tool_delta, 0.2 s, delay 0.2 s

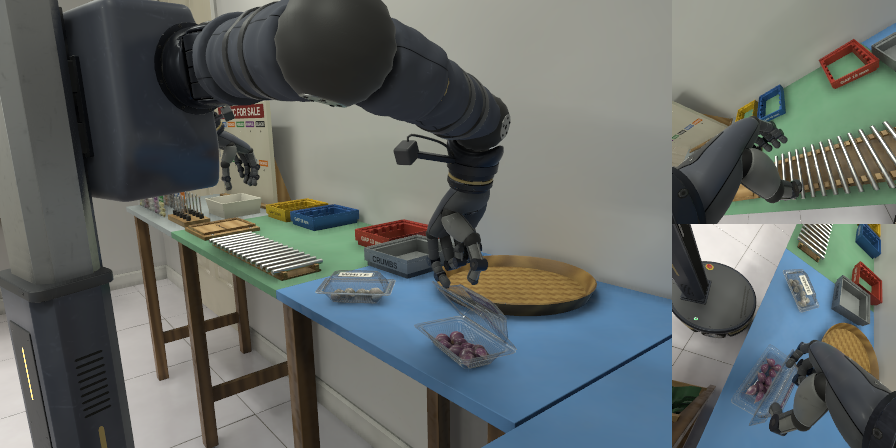R 158 246 690, 13 93 -35, -32 37 87, 38, tips 15 10 115, 15 84 116, 7 44 74, -10 40 66, -22 39 60. L -245 167 1283, 0 100 0, -65 0 -76, 60, tips 15 -10 124, 21 -84 125, 4 -84 125, -12 -85 122, -27 -87 109. Camera 352, -1 22 98, 100 5 0

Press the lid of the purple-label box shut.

R515511517496493482500t500500500i500499500m500500499r500500500l500500500 L500500500t500500500i500500500m500500500r500500500
